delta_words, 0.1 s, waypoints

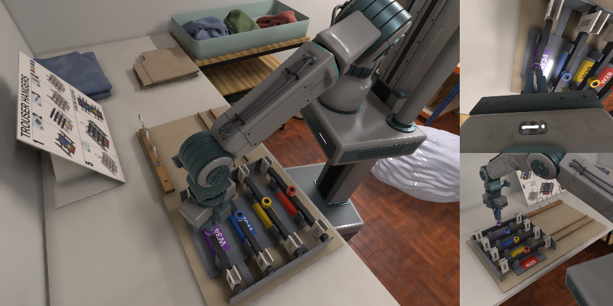R -25 525 253, 0 100 0, 66 0 75, 4. Base. Camera 647, 3 75 66, 100 -4 0

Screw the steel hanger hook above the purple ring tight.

R down 1 cw 20 close 3 B500500500
